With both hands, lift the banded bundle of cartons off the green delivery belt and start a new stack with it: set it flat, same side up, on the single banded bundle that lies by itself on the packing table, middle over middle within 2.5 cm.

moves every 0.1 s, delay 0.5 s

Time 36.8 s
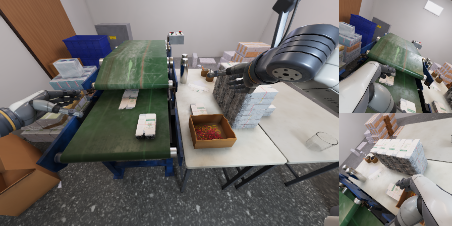C544 R543546339449552568586535538096t515488623i521606624m504606625r487607622l472604602e600543271 L420561325576545547548509413096t515512623i521394624m504394625r487393622l472396602e397590233

hold
Lt507496501i500497499m500499500
Lt537474501i501491496m500491499r500496499
Lt558443487i503475486m500478495r499487495l497496497
Lt550418467i505470479m500461483r497472485l494491493
Lt509413453i505473478m500465479r496470480l490484486
Lt485439464i503484485r496479484l491484485
Lt480469481i501492491m501491491r498490491l494489489
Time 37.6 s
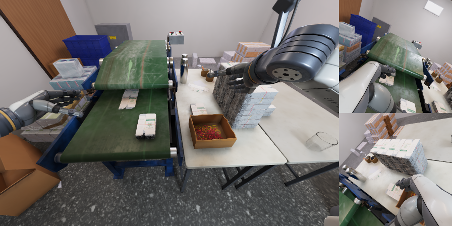C544 R543546339449552568586535538096t515488623i521606624m504606625r487607622l472604602e600543271 L420561325576545547548509413096t517511623i521394624m504394625r487393622l472396602e397590233

Lt487489493i500496495r499495495l497495494
Lt492496498i500498497l498497496
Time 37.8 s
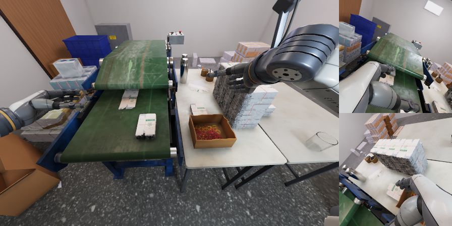C544 R543546339449552568586535538096t515488623i521606624m504606625r487607622l472604602e600543271 L420561325576545547548509413089t553488623i522385620m504383624r487388620l471395602e397590233

Rt500499499i500502499 Lt496498499l499497497
Rt500492497i500509496m500505498r500503499
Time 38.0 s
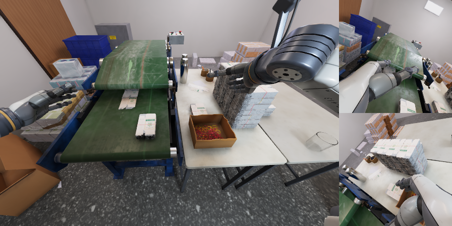C544 R543546339449552568586535538096t515488623i521606624m504606625r487607622l472604602e600543271 L420561325576545547548509413054t579429595i526365607m504355611r485366608l467389598e397590233

Rt498485492i500516491m500513492r500510495l499505497
Rt499480487i500521485m500518487r500516490l499511492 Ll500501500
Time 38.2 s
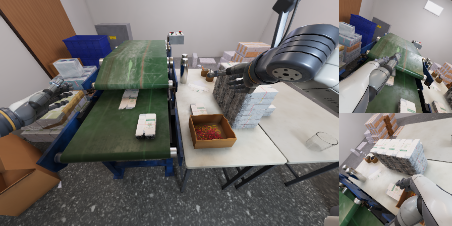C544 R543546339449552568586535538096t515488623i521606624m504606625r487607622l472604602e600543271 L420561325576545547548509413032t563401576i527358599m504348603r483357600l462380589e397590233

Rt500484487i500515488m500518486r500516488l498518484 Ll500501501
Rt500491492i500510490l499513488
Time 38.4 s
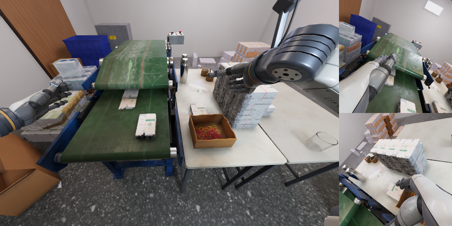C544 R543546339449552568586535538096t515488623i521606624m504606625r487607622l472604602e600543271 L420561325576545547548509413030t557397575i527357598m505346602r483355598l461379587e397590233

Rt501496495i500506494m500506495r500508493
Ri500503497r500506495l499504495
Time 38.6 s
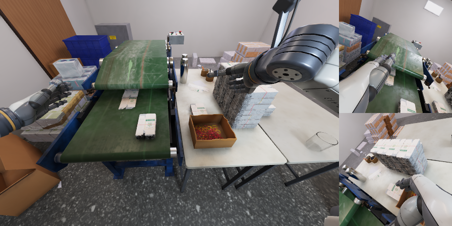C544 R543546339449552568586535538096t515486622i521606624m504607625r487607621l472604602e600543271 L420561325576545547548509413030t556396574i527356597m505346602r482355597l460377585e397590233

hold
R496502503499503503500 L500501500500501501500
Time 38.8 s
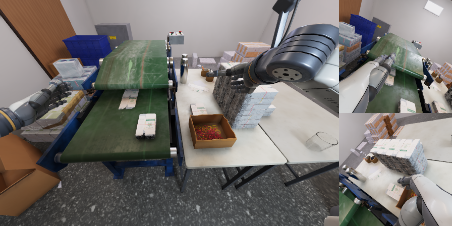C544 R543546339449552568586535538096t514474616i521620618m504618618r487616617l471609599e600543271 L420561325576545547548509413030t556396574i527356597m505346602r482355597l460377585e397590233

R490504507497507508500 L501502500500503503500
R483507512495511513500 L502504500499506506500
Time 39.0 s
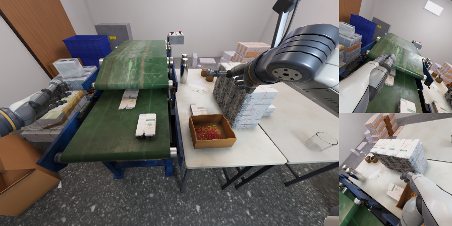C544 R543546339449552568586535538096t514465608i521627610m504628610r487625609l470621588e600543271 L420561325576545547548509413030t556396574i527356597m505346602r482355597l460377585e397590233

R478510516493514518500 L503506500499508508500
R474511518492517521500 L503507500500508509500
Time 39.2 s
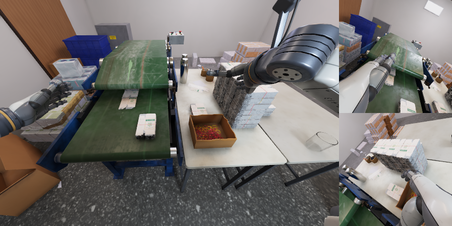C544 R543546339449552568586535538096t515464607i521629608m504630609r487628607l470622587e600543271 L420561325576545547548509413030t556396574i527356597m505346602r482355597l460377585e397590233

R473512517491518522500 L503507499500509509500
R473511516492518522500 L503506499499509509500
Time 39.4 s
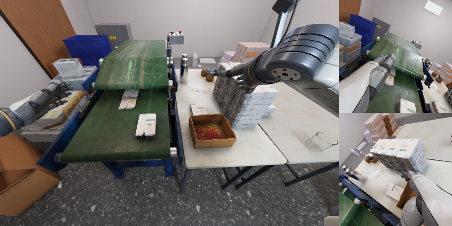C544 R543547340449552569586537536096t515464606i521630607m504630608r487631605l469624585e599543272 L420561325576546547548510413030t556396574i527356597m505346602r482355597l460377585e397590233

R474511516492518522500 L504506499499509510500
R473510515492517522500 L504507500499509510500
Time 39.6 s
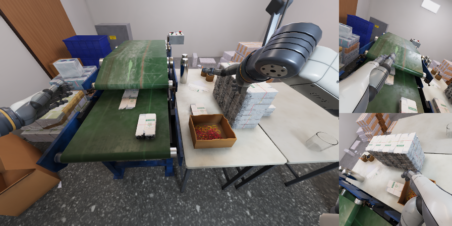C544 R539548342450550571584546528096t515464606i521630607m504630608r487631605l469624585e596543277 L421562325576549543544511411030t556396574i527356597m505346602r482355597l460377585e396589233

R473510514492517522500 L504507500499509509500
R473511512492518521500 L503507500500508509500
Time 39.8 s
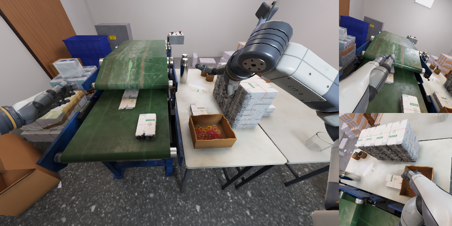C544 R534550346451546574579560514096t515464606i521630607m504630608r487631605l469624585e590543283 L422564325575554539537514408030t556396574i527356597m505346602r482355597l460377585e395588233

R474511511492518521500 L504506499500508509500
R474510510492517522500 L504507499499509509500
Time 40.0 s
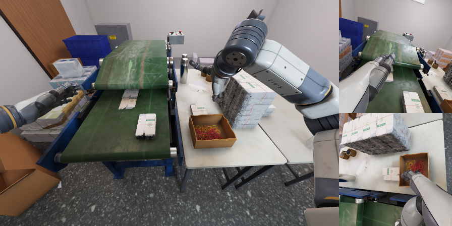C544 R530552349454544577572570503096t515464606i521630607m504630608r487631605l469624585e584544288 L422565324574558534532515406030t556396574i527356597m505346602r482355597l460377585e394586234

R474510508492517522500 L503507499499509509500
R474510506492517521500 L504506500500509509500
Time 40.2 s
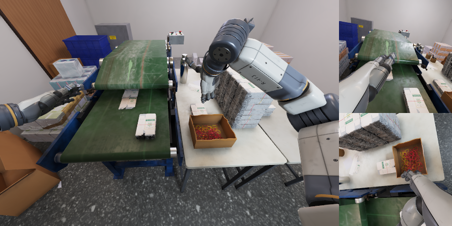C544 R523555353458541581555582487096t515464606i521630607m504630608r487631605l469624585e579545292 L423567324571565528522517404030t556396574i527356597m505346602r482355597l460377585e393584235

R474510505492517521500 L504506500500508509500
R474510503492518521500 L504507499499508509500
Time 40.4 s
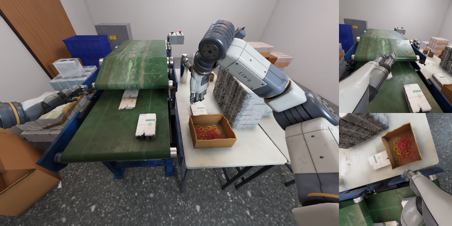C544 R517557356463540584539589475096t515464606i521630607m504630608r487631605l469624585e573547296 L424569324568570523515518403030t556396574i527356597m505346602r482355597l460377585e392582236

R474510502492518522500 L504507499499509510500
R474510500492517522500 L504507499500509509500
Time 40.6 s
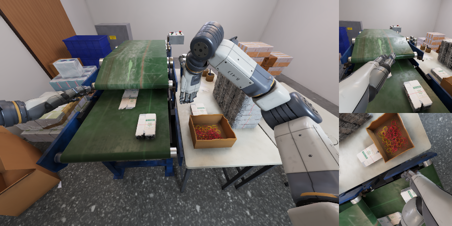C544 R511559359468539586520592466096t515464606i521630607m504630608r487631605l469624585e568548298 L424571323564574518507518402030t556396574i527356597m505346602r482355597l460377585e391580237

R474510498492517522500 L504507499500509509500
R474509497492517521500 L504507499499508509500
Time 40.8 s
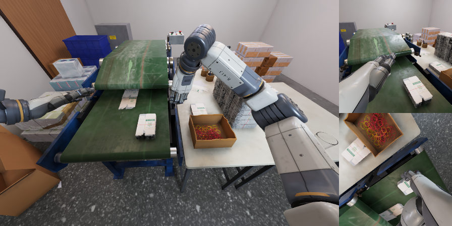C544 R506562360474540588500591459096t515464606i521630607m504630608r487631605l469624585e564551299 L425572323560579514499518402030t556396574i527356597m505346602r482355597l460377585e390578238

R475509496492517521500 L504507499499508509500
R475510495492518522500 L505507499500509509500
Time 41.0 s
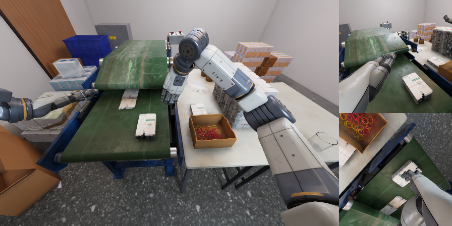C544 R500564361479542588480587454096t515464606i521630607m504630608r487631605l469624585e560553300 L426574323555583510491517402030t556396574i527356597m505346602r482355597l460377585e389576239

R475510493492517522500 L505507500500509509500
R475510492492517521500 L504507499499508509500
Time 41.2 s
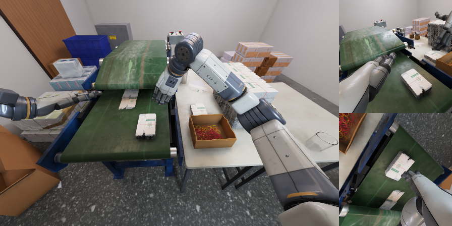C544 R495566361484544588460579453096t515464606i521630607m504630608r487631605l469624585e557556301 L426576322550587506483516403030t556396574i527356597m505346602r482355597l460377585e388574240

R474509491492518521500e493516496 L504507499499508509500
R475509491492518521500e496511497 L505508499499509509500
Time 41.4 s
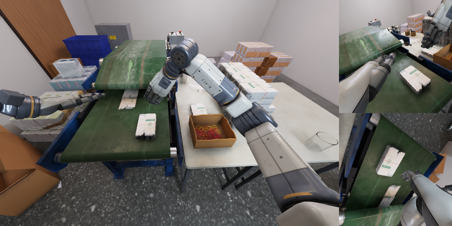C544 R489568361488547587443569455096t515464606i521630607m504630608r487631605l469624585e554559301 L427577322544590502476514404030t556396574i527356597m505346602r482355597l460377585e388572241

R476510490492517522500e500507498 L505508499500509509500
R479509491492515520500e501503499 L504507499500508508500
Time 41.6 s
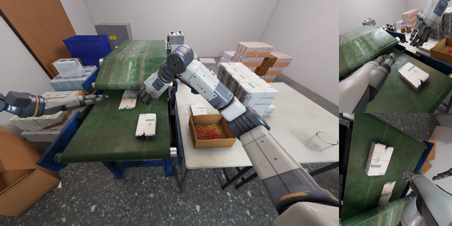C544 R485570360491550586430559459096t515464606i521630607m504630608r487631605l469624585e552563301 L427579322539592500470512405030t556396574i527356597m505346602r482355597l460377585e387571243

R483507493494512515500e499505498 L503505499499506506500
R489504495496508510500 L502503500500504504500
